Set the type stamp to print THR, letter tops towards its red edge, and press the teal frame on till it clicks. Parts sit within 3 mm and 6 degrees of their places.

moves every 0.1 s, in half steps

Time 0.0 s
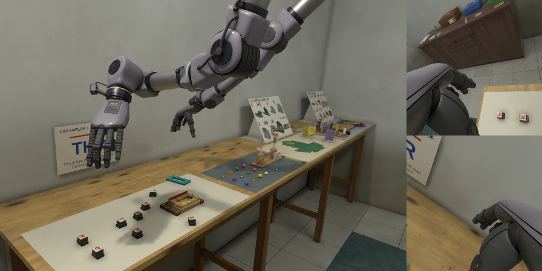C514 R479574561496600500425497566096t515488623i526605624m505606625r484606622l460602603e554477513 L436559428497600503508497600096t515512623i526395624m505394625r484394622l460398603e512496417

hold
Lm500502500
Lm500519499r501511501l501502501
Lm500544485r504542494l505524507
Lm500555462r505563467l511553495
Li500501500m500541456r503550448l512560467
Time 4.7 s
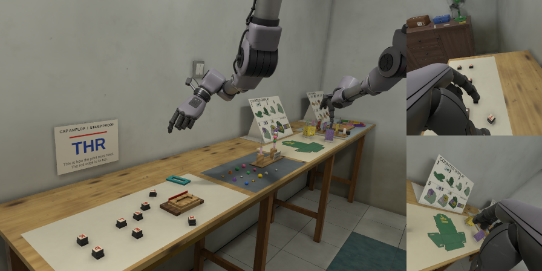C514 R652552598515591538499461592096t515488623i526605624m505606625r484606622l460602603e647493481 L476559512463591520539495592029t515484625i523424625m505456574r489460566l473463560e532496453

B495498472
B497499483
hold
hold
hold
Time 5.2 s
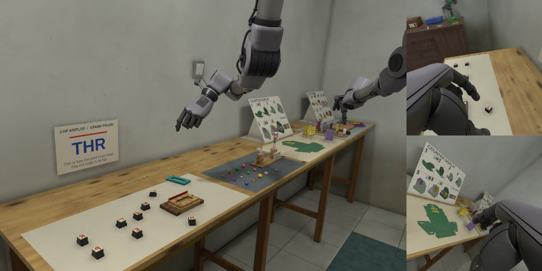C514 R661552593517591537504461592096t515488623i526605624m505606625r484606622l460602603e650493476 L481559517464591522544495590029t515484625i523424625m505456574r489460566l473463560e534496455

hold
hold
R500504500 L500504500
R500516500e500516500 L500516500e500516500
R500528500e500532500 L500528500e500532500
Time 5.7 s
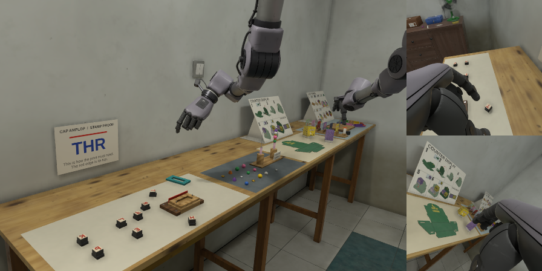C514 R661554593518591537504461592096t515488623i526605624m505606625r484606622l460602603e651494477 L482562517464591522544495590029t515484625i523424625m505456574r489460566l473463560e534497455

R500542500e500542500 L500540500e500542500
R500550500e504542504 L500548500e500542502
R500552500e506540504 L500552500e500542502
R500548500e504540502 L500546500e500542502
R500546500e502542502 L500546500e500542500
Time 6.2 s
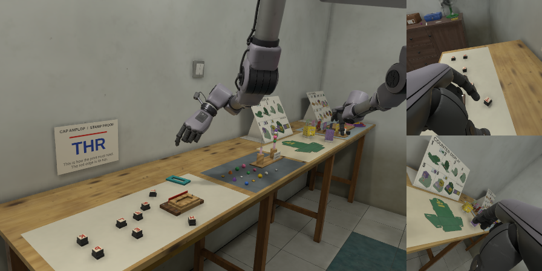C514 R661567593518591537504461592096t515488623i526605624m505606625r484606622l460602603e651504477 L482574517464591522544495590029t515484625i523424625m505456574r489460566l473463560e534508456

R500542500e500544500 L500542500e500544500
R500542500e500544500 L500542500e500544500
R500542500e500542500 L500542500e500544500
R500544500e500542500 L500544500e500544500
R502542500e500542500 L500542500e500542500
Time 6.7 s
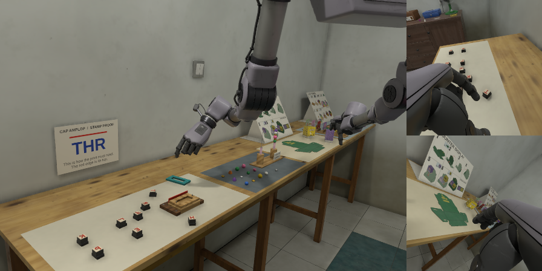C514 R661578593518591537504461592096t515488623i526605624m505606625r484606622l460602603e651516477 L482586517464591522544495590029t515484625i523424625m505456574r489460566l473463560e534519456

R500542500e500542500 L500542500e500542500
R500542500e500542500 L500542500e500542500
R500542500e500542500 L500542500e500544498
R500542500e500544500 L500540500e500544498
R500538500e498544498 L500538500e500544498
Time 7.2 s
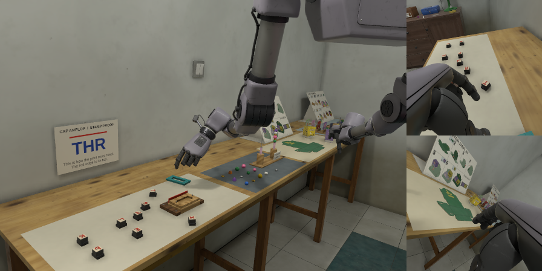C514 R661589593518591537504461592096t515488623i526605624m505606625r484606622l460602603e651527477 L482596517464591522544495590029t515484625i523424625m505456574r489460566l473463560e534531456

R500532500e494546496 L500532500e500544496
R500518500e494530496 L500518500e500530496
hold
hold
hold
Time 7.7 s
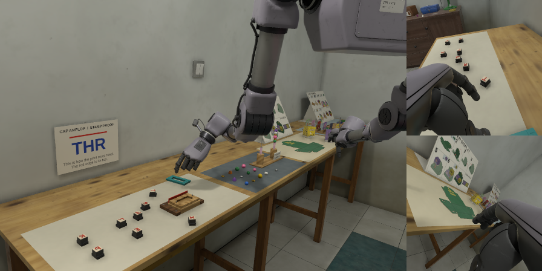C514 R661592593518591537504461592096t515488623i526605624m505606625r484606622l460602603e650533476 L482600517464591522544495590029t515484625i523424625m505456574r489460566l473463560e534537455

hold
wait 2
L498498502500504498500
L492496505498510494500
L483490511499516492500
L479484518499524488500
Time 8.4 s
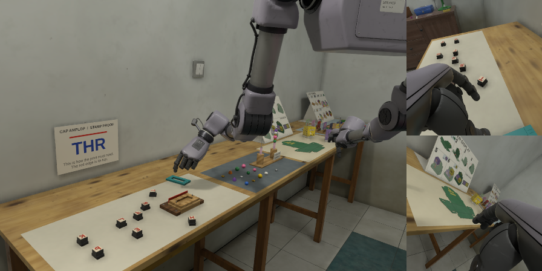C514 R661592593518591537504461592096t515488623i526605624m505606625r484606622l460602603e650533476 L480599519469592524550494587029t515484625i523424625m505456574r489460566l473463560e532537455

L474478522497534486500
L472470526497542484500
L470460530497550484500
L471452534497558486500
L473442536499566490500
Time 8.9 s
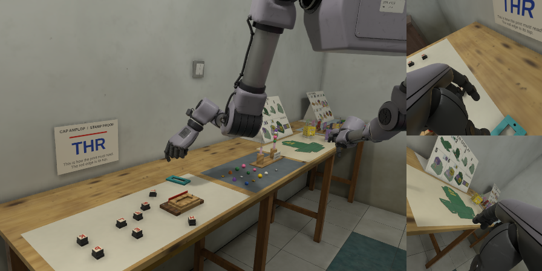C514 R661592593517591537504461592096t515488623i526605624m505606625r484606622l460602603e650533476 L474590526493595529579487561029t515484625i523424625m505456574r489460566l473463560e524537451

L477434534498572494500
L481428533496576498500
L488422531496580504500
L494422528497578508500
L500424522497576512500
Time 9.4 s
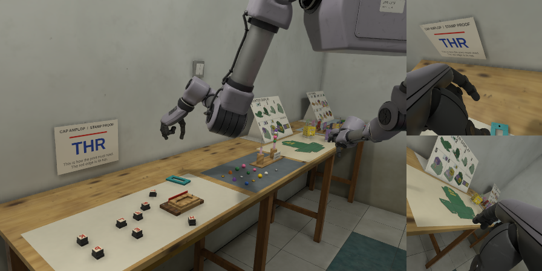C514 R661592593517591537504461592096t515488623i526605624m505606625r484606622l460602603e650533476 L471571534512597523599488498029t515484625i523424625m505456574r489460566l473463560e512535444

L505426518497570516500
L507432515499564518500
R500500500 L509440511499556518500
L509450509499548516500
L510462507499536514500
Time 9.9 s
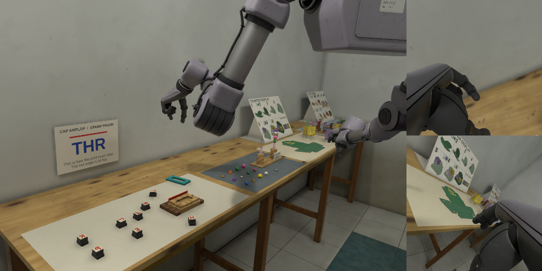C514 R661592593518591537504461592096t515488623i526605624m505606625r484606622l460602603e650533476 L472554538507599515583503445029t515484625i523424625m505456574r489460566l473463560e504533440

L506474502501524510500
L504486500500514504500
hold
L500498502500500500500
hold
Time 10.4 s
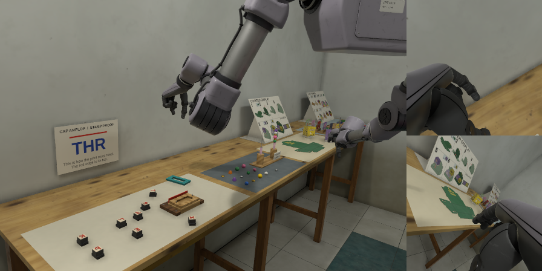C514 R661592593518591537504461592096t515488623i526605624m505606625r484606622l460602603e650533476 L473550538504599514576506435029t515484625i523424625m505456574r489460566l473463560e502532439

hold
R500502500 L500504500
R500512500e500512500 L500514500e500512498
R500524500e500524500 L500524500e500524498
R500530498e500530500 L500528500e498530500
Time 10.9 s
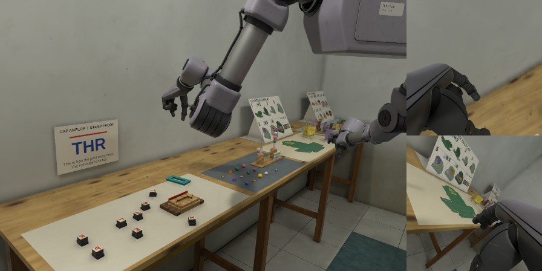C514 R661595593518591537504461592096t515488623i526605624m505606625r484606622l460602603e651536477 L473553538504599514576506436029t515484625i523424625m505456574r489460566l473463560e502535439

R500520500e500522500 L500518500e498522500
hold
hold
hold
hold
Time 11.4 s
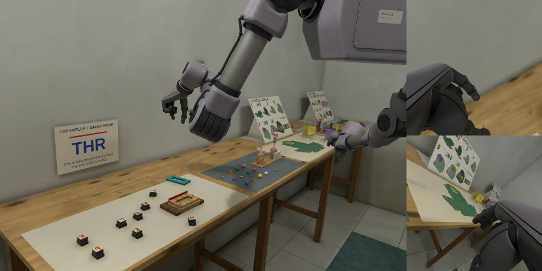C514 R661597593518591537504461592096t515488623i526605624m505606625r484606622l460602603e650538476 L473555538504599514576506436029t515484625i523424625m505456574r489460566l473463560e502537439

L498504496498506494500
L495506492497514488500
L489506487495518484500
L489508487493522481500
L489512483491526481500
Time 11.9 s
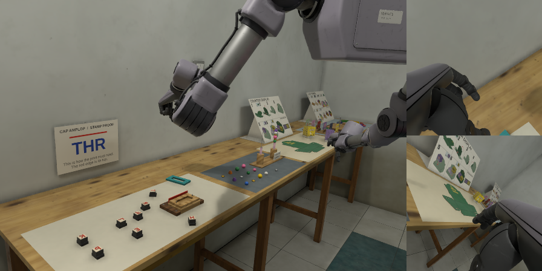C514 R661598593518591537504461592096t515488623i526605624m505606625r484606622l460602603e650538476 L472557536516598510568496427029t515484625i523424625m505456574r489460566l473463560e490531434

L487514481491530481500
L488518479489532483500
L488520479489534485500
L488520477489536489500
R500500500 L488520477490536493500
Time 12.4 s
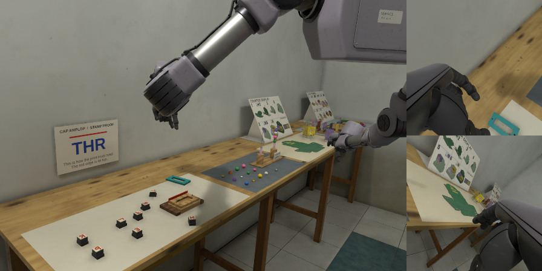C514 R661597593518591537504461592096t515488623i526605624m505606625r484606622l460602603e650538476 L470562530529595493543481412029t515484625i523424625m505456574r489460566l473463560e474518429

L488522477490538497500
L490524477492538499500
L492524477494538504500
L492524475494538506500
L492524475496540506500
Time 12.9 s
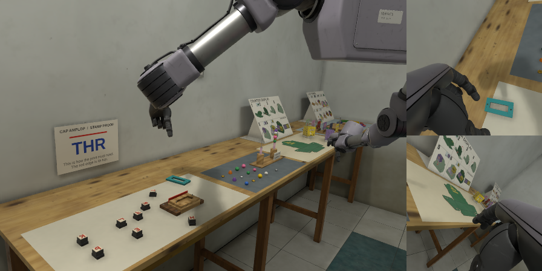C514 R661598593518591537504461592096t515488623i526605624m505606625r484606622l460602603e650538476 L467568523523595477510474404029t515484625i523424625m505456574r489460566l473463560e472515430

L492524477498538506500
L492524475499538508500
L492526475501538508500
L492524475501538508500
L492524475503536508500
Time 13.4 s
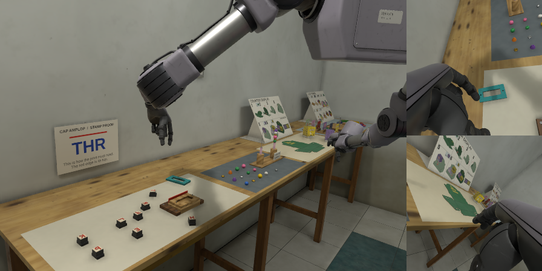C514 R661598593518591537504461592096t515488623i526605624m505606625r484606622l460602603e650538476 L464574516507596471478473406029t515484625i523424625m505456574r489460566l473463560e471515429

L494524475503536508500
L494526473505538508500
L494524475508538507500
L492524473510536507500
L492526473511536507500
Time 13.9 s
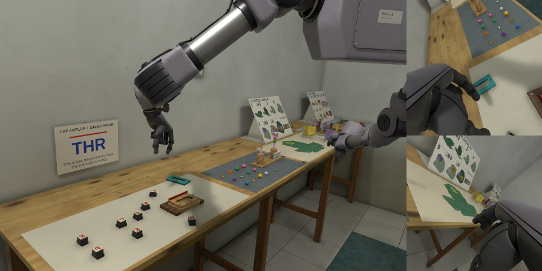C514 R661598593518591537504461592096t515488623i526605624m505606625r484606622l460602603e650538476 L462581510491597477450476417029t515484625i523424625m505456574r489460566l473463560e470513425

L492526473511536507500
L492524473514536505500
L492524473516536503500
L490526473518534503500
L492526473520532502500
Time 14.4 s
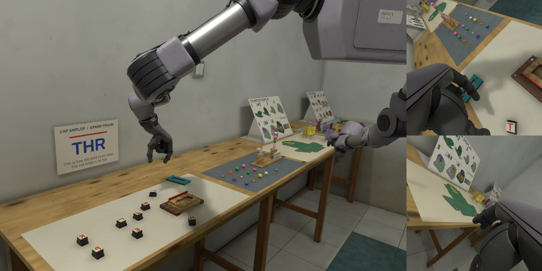C514 R661598593517591537504461592096t515488623i526605624m505606625r484606622l460602603e650538476 L459587504482598495426483435029t515484625i523424625m505456574r489460566l473463560e468508419

L492524475522532500500
L490524475524530498500
L492524477527526494500
L492524479531522490500
L493522483533518489500
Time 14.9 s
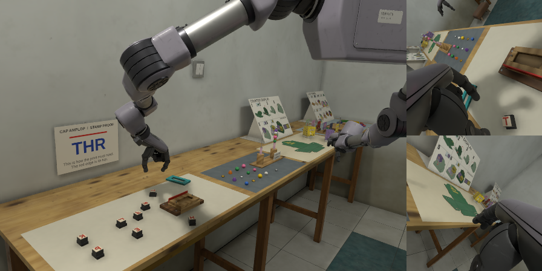C514 R661598593518591537504461592096t515488623i526605624m505606625r484606622l460602603e650538476 L457594499487597522412499453029t515484625i523424625m505456574r489460566l473463560e465503416

L491522485533514489500
L491528485525520492500
L491534483514526497500
L497536490506522498500
L500534498502512500500
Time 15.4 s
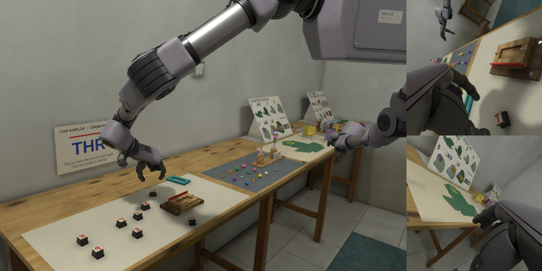C514 R661597593518591537504461592096t515488623i526605624m505606625r484606622l460602603e650538476 L455601495499591541405512471029t515484625i523424625m505456574r489460566l473463560e469510420

L502522502
L500508500
L498500498500500500500
hold
hold
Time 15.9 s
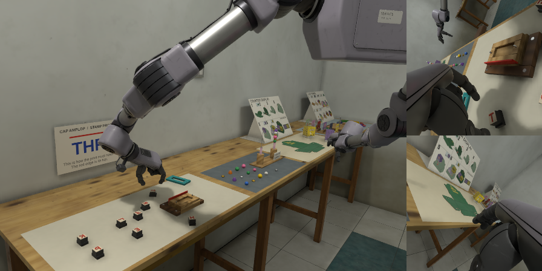C514 R661598593518591537504461592096t515488623i526605624m505606625r484606622l460602603e650538476 L456604496500591542405512473029t515484625i523424625m505456574r489460566l473463560e471513422

L500512504t500498500i500501500
L500524506t500495500i500505500
L503530510t500495500
L503532510t500495500i500505500
L501530508t500496500i500505500
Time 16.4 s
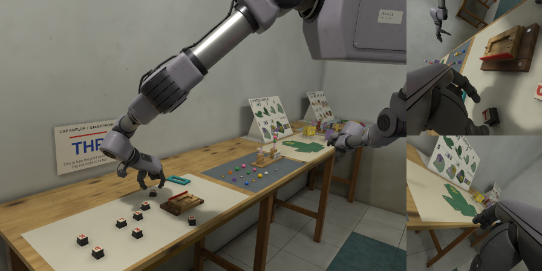C514 R661597593518591537504461592096t515488623i526605624m505606625r484606622l460602603e650538476 L456610497500591542405513472021t515479625i523429625m505456574r489460566l473463560e475518428

L502526506t500496500i500505500
L502518504t500495500i500505500
L502510502t500495500i500505500
L500504500t500495500i500505500
Lt500495500i500505500
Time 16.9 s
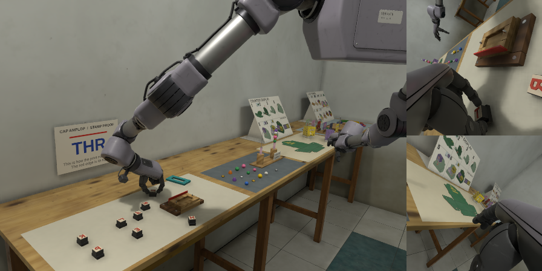C514 R661598593518591537504461592096t515488623i526605624m505606625r484606622l460602603e650538476 L456614498500591542405513473011t515472625i522437626m505456574r489460566l473463560e477521433

Lt500495500i500505500
Lt500495500i500505500
Lt500497499i500503499l500500499
Lt501491497i499508497m500500498r500500498l500500498
Lt502486495i499513494m500500497r500500497l500500497
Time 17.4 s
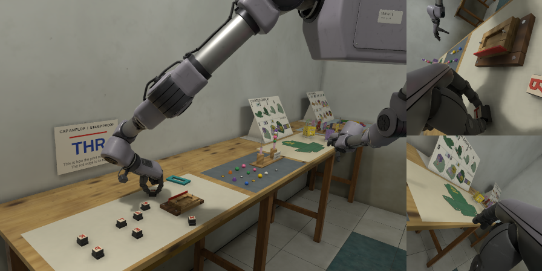C514 R661598593518591537504461592096t515488623i526605624m505606625r484606622l460602603e650538476 L456614498500591541405512472006t515469625i522440626m505456574r489460566l473463559e477521433

Li499514495m500500497r500500497
L500496500t502486496i499514495m500500497r500500497l500500497
L500480500m500500497r500500497
L498462500500498500500t503486496m500500497r500500497l500500498
L502448498500488502500m500500497r500500497l500500498
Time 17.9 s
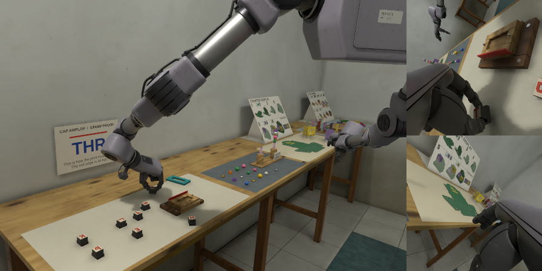C514 R661598593518591537504461592096t515488623i526605624m505606625r484606622l460602603e650538476 L456610498499591541405512472005t514468624i522440625m505456569r489460561l473463555e475518428

L510444495500476502500
L521456492498468502500m500500497r500499497l500499498
L523472492494466504500
L523480494488466503500t504486496m500500497l500499498
L520486496484466503500r500499499
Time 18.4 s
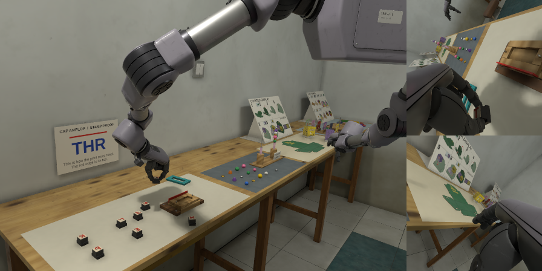C514 R661598593517591537504461592096t515488623i526605624m505606625r484606622l460602603e650538477 L460600496486593534415507447005t514468624i522440625m505456565r488459557l473462552e467505411

L520488498484464503500
L520492498488464503500m500499499r500499499l500499499
L520494496490462501500
L521496494494462502500
L521496494496460502500
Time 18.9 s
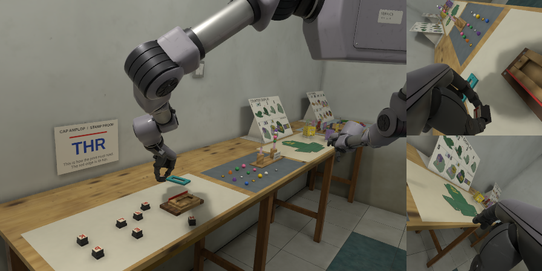C514 R661598593517591537504461592096t515488623i526605624m505606625r484606622l460602603e650538476 L465598494476596517437498422005t515468624i522440625m505455563r488458556l472461551e472506402

L519498493496458502500
L519500493496460502500
L519500493496460502500
L519498493496460502500
L519498493498460502500
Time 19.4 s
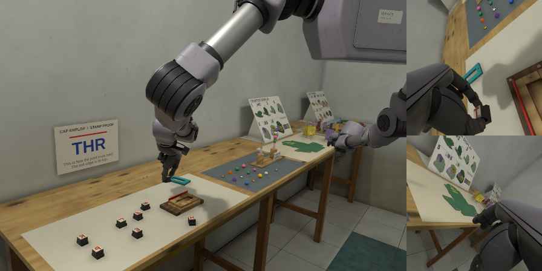C514 R661598593518591537504461592096t515488623i526605624m505606625r484606622l460602603e650538476 L470597492472596503469494405005t515468624i522440625m505455563r488458556l472460551e484516395

L518500495498460502500
L519500493498460502500
L519500493498460502500
L519500493498460502500
L518498495498460502500
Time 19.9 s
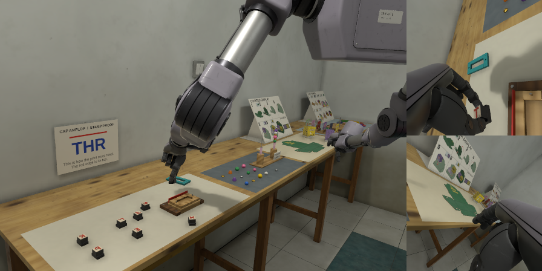C514 R661598593518591537504461592096t515488623i526605624m505606625r484606622l460602603e650538476 L474597490472596491505492400005t515468624i522440625m505455563r488458556l472460551e498525393

L519498493498462502500
L519500493498460502500
L519502493498460504500
L519500493496460504500
L519500493498460504500
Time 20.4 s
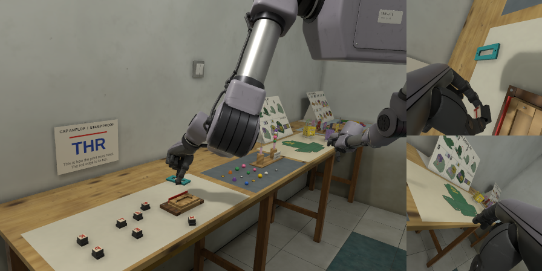C514 R661597593518591537504461592096t515488623i526605624m505606625r484606622l460602603e650538476 L479597488476595479541491409005t515468624i522440625m505455563r488458556l472460551e513533396

L517500493498462506500
L519504493497462508500
L519504493497464512500
L519506493497464516500
L516508495497464516500
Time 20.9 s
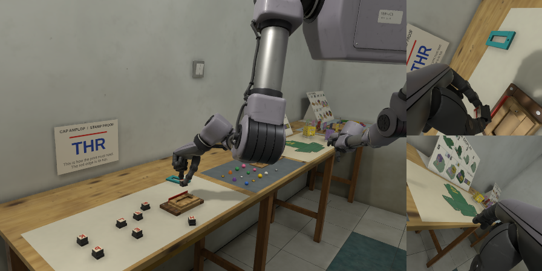C514 R661597593518591537504461592096t515488623i526605624m505606625r484606622l460602603e650538476 L484598485477593470570494428005t515468624i522440625m505455563r488458556l472460551e529540403

L516510495495466514500
L516510495495466508500
L514512495498468502500
L508518495498476500500
L504520496498486500500
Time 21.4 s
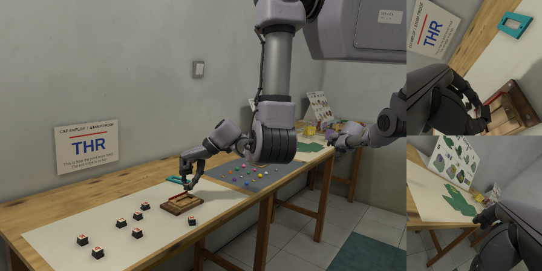C514 R661597593518591537504461592096t515488623i526605624m505606625r484606622l460602603e650538476 L488601484481590462587497451005t515468624i522440625m505455563r488458556l472460551e537543412

L502514498
hold
L500500500500500500500
hold
L500502500
L500514502500498500500
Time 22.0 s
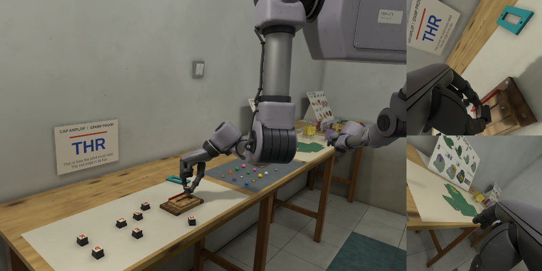C514 R661598593518591537504461592096t515488623i526605624m505606625r484606622l460602603e650538476 L488603483482590460589497454005t515468624i522440625m505455563r488458556l472460551e537543413

L502524502502496502500
L502522502
L502514500
L500508500
L500506500
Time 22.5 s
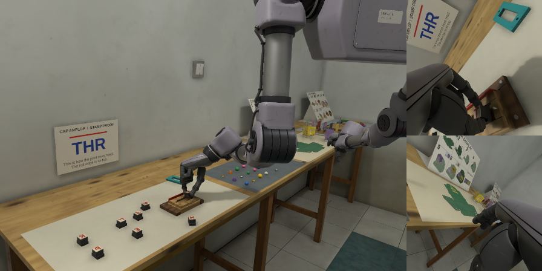C514 R661598593518591537504461592096t515488623i526605624m505606625r484606622l460602603e650538476 L489607484482590461589498455005t515468624i522440625m505455563r488458556l472460551e538543414

L498504502
hold
L498500502504500504500t505486496i499515494r500499500l500499500
L500502500507500509500
L504504498509500513500
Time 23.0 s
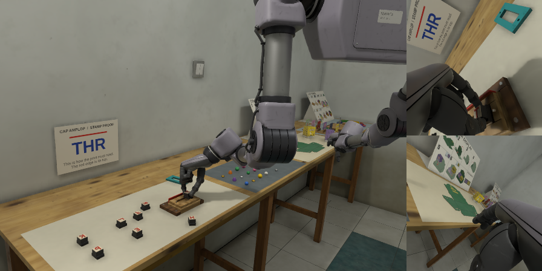C514 R661598593518591537504461592096t515488623i526605624m505606625r484606622l460602603e650538476 L488608484480591463589502455006t516468624i522440625m505455563r488457556l472460551e538543414

L506506498511500515500
L508508501511500511500
L508508501507500509500t502486496
L504506498504500504500
hold
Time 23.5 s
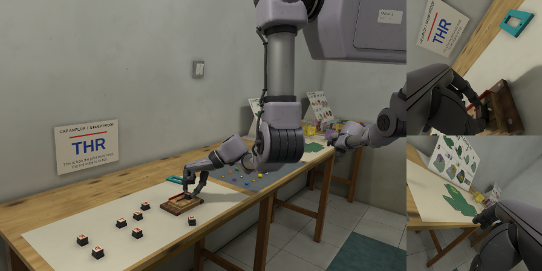C514 R661597593518591537504461592096t515488623i526605624m505606625r484606622l460602603e650538476 L489609485471591470589513456005t515468624i522440625m505455563r488457556l472460551e541542412

L500506496
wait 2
Lt502493498i499507497
Lt500501500i500501500
Li500499500
hold
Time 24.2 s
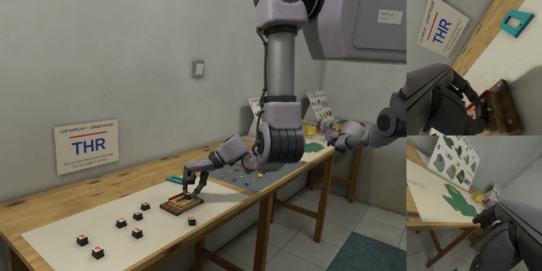C514 R661597593518591537504461592096t515488623i526605624m505606625r484606622l460602603e650538476 L489609485471591470589513456007t514468624i522438626m505455563r488457556l472460551e541542412

Lt500502500i500500499
Lt501503500
Lt500506501i500498500
Lt501507501i500498500
Lt501508501i500498500
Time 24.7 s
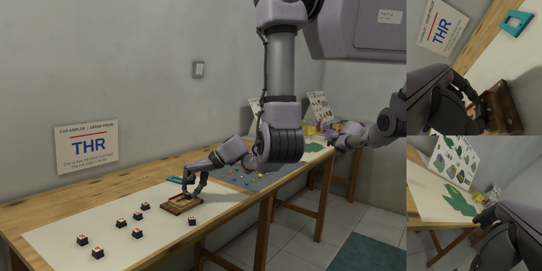C514 R661597593518591537504461592096t515488623i526605624m505606625r484606622l460602603e650538476 L489609485471591470589513456009t514469623i522436625m505455563r488457556l472460551e541542412

Lt501508501
L502502496t501508501
L502500496t501508502
L502498496
hold
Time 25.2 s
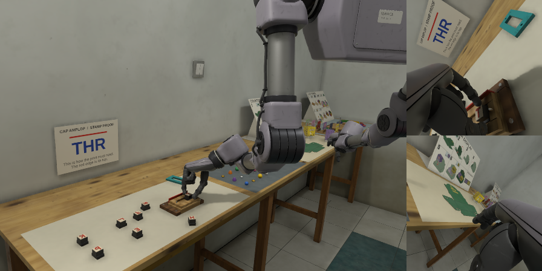C514 R661598593518591537504461592096t515488623i526605624m505606625r484606622l460602603e650538476 L489609484471591470589513456016t515476624i522435625m505455563r488457556l472460551e541542412

hold
L500502500t501502500
Lt501501500
L500492500t501505500i500496500m500501505r500502504l500502504
L500472498t501509500i501492500m500500506r500501505l501503505
L503454488500506500500i501490501m500500506r500501505l501502506
L506448468502518500500t500504499i501492500m500500506r500501505l500501505
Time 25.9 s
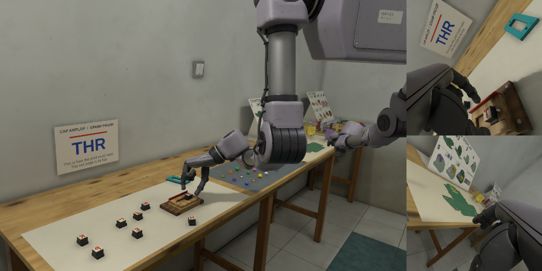C514 R661597593518591537504461592096t515488623i526605624m505606625r484606622l460602603e650538476 L489603483471591470588513454027t516484625i523428626m505455569r488458561l473462556e542542409

L512460451502528498500t499500500m500501505r500501505
L513480437500532498500r500501504
L513496435500536498500l500500501
L513502435502536498500m500500501
L513502433502538498500
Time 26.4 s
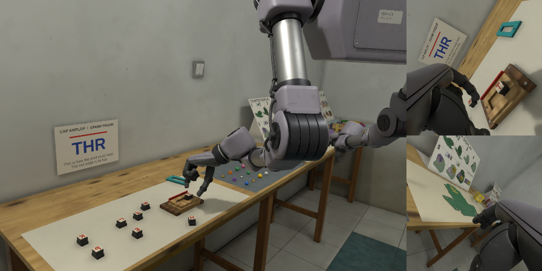C514 R661598593517591537504461592096t515488623i526605624m505606625r484606622l460602603e650538477 L493598469465592480572512431029t515484625i523423625m505456574r489460566l473463559e542531385

L513502433502538498500
L511506437500536498500
L508514442500532496500
L505522456500524496500
L500526472500514498500
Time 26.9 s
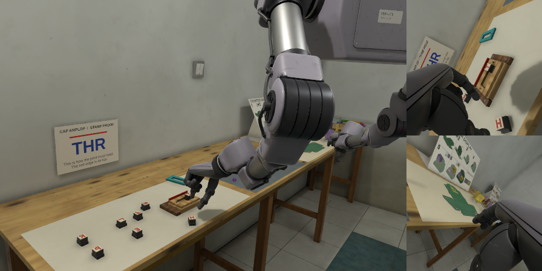C514 R661598593518591537504461592096t515488623i526605624m505606625r484606622l460602603e650538477 L495601454463592491548511413029t515484625i523423625m505456574r489460566l473463560e534516368

L497522490500508498500
L498512498
L500504500500500500500
hold
hold
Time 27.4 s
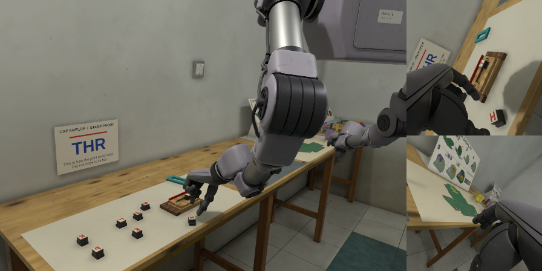C514 R661597593518591537504461592096t515488623i526605624m505606625r484606622l460602603e650538476 L495604452463593493546511412029t515484625i523423625m505456574r489460566l473463560e532516368

L496512500t501496500i500503501
L494524500t500495500i499504501
L494532502500502500500t500495500i499505500
L494532502t500495500i499507500
L494530500t500495500i499507500
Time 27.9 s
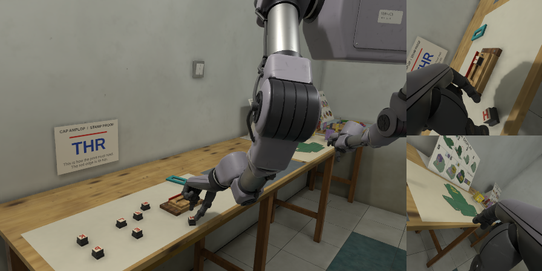C514 R661597593518591537504461592096t515488623i526605624m505606625r484606622l460602603e650538476 L494610453463593493545511411021t515478625i523429626m505456574r489460566l473463560e530518371

L496524500t500495500i499506500
L498516500t500495500i499507500
L498510500t500495500i499507500
Lt500495500i499507500
Lt500495499i499507499
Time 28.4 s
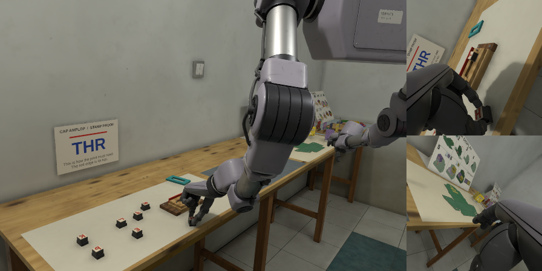C514 R661598593518591537504461592096t515488623i526605624m505606625r484606622l460602603e650538476 L493614453463593493545511411008t515471625i522439626m505456574r489460566l473463560e529520372

Lt500498499i500504499
Lt501493498i500508497m500500499r500500499l500500499
Lt501488497i499513495m500500497r500500497l500500497
Lt502484495i499515494
Lm500500497r500500497l500500497
